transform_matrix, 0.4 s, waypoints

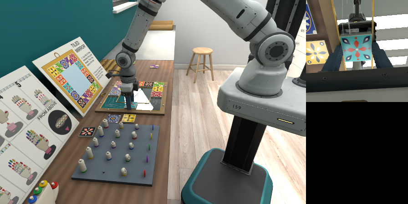R 275 -488 27, 0 0 -100, -88 -48 0, 55. Base. Camera 822 42 502, -69 -50 -53, -57 82 -3
matrix: 0.483 -0.876 0.001 0.275 -0.876 -0.483 0.000 -0.488 0.000 -0.001 -1.000 0.027; gripper: 0.055
base: 0.000 0.000 0.000

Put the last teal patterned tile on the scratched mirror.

gripper: 0.066
base: 0.000 0.000 -0.001
